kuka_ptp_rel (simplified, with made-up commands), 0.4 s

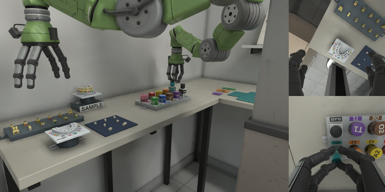R joints 23 5 27 78 125 141 12, 483 -370 104, 2 0 -100, 0 100 0, 4, tips 18 -10 147, 18 10 146, -18 7 146, -18 -8 146. L joints 26 -34 89 59 115 154 -149, 400 353 207, 0 0 -100, 52 -85 0, 126, tips 18 74 147, 18 -74 147, -18 -74 147, -18 74 147. Torso joints 833. Base. Camera -185 546 304, 68 -68 -26, -71 -71 1

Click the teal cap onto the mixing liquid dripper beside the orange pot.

R: PTP_REL {A1 0.04, A2 -7.71, A3 12.13, A4 1.37, A5 -10.61, A6 13.05, A7 -10.65}
R: GRIP(39.8)
R: SET_thumb({thumb_x 0.0, thumb_y -21.0, thumb_z 0.7})
R: SET_index({index_x 0.0, index_y 19.5, index_z 0.6})
R: SET_middle({middle_x 0.0, middle_y 18.3, middle_z -1.4})
R: SET_ring({ring_x 0.0, ring_y -17.4, ring_z -1.5})
L: PTP_REL {A1 0.50, A2 -0.87, A3 0.27, A4 0.71, A5 0.22, A6 -0.07, A7 -0.36}
